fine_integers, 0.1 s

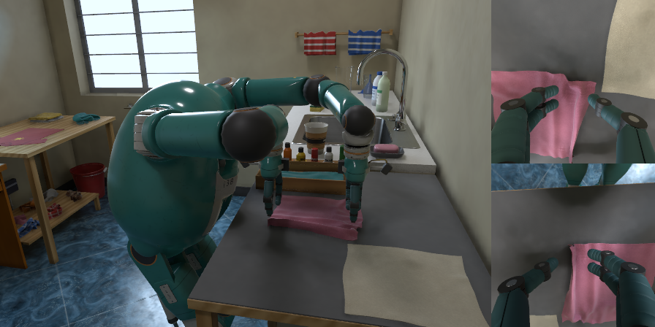R 292 -102 63, 0 2 -100, -6 100 2, 43, tips 0 -31 145, 12 29 147, -12 29 147. L 501 -87 64, 1 2 -100, 5 -100 -1, 43, tips 0 31 146, 12 -29 147, -12 -29 146. Base. Camera 516 -1000 524, -29 89 -35, 95 30 -4
29203,-10247,6333,879,-31364,-247,4344,0,-3113,14535,1152,2934,14671,-1152,2948,14671,50083,-8653,6353,-31254,-833,-162,4340,0,3109,14594,1152,-2936,14669,-1152,-2948,14649,0,0,0

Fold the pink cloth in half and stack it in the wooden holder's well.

29211,-9754,6933,757,-31359,-147,4379,0,-3081,14529,1151,2952,14668,-1151,2963,14667,50090,-8155,7053,-31264,-841,-133,4393,0,3084,14592,1151,-2968,14673,-1151,-2960,14643,-2,-4,-2
